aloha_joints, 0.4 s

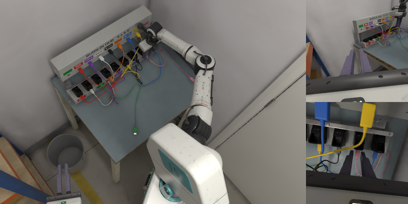R joints 36 81 -43 63 -94 74 8, 390 -685 851, 9 -6 -99, -49 -87 0, 23. L joints 42 57 -70 113 145 -5 91, 497 43 965, 51 -85 -17, -86 -51 -3, 16. Torso joints 375. Base. Camera 185 185 2254, 5 -40 -91, -93 -35 10
[0.735, 0.991, -1.213, 1.972, 2.532, -0.087, 1.588, 0.13, 0.628, 1.420, -0.758, 1.100, -1.643, 1.297, 0.145, 0.18, 0.375, 0.000, 0.000, 0.000]

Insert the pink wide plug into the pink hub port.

[0.734, 0.991, -1.213, 1.972, 2.532, -0.087, 1.588, 0.13, 0.627, 1.428, -0.758, 1.110, -1.637, 1.304, 0.148, 0.19, 0.375, 0.000, 0.000, 0.000]
